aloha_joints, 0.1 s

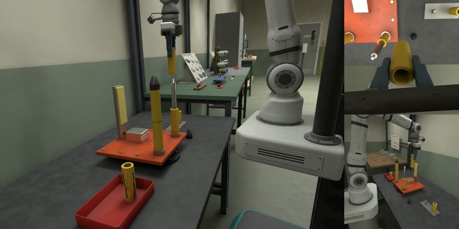R joints -13 4 103 0 72 -4, 482 97 402, 0 0 -100, 29 -96 0, 33. Torso joints 456. Camera -49 866 409, 55 -79 -28, -82 -56 -4
[-0.224, 0.077, 1.804, 0.002, 1.257, -0.073, 0.30, 0.456]

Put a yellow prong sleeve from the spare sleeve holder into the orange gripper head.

[-0.324, 0.029, 1.808, 0.001, 1.301, -0.034, 0.00, 0.456]
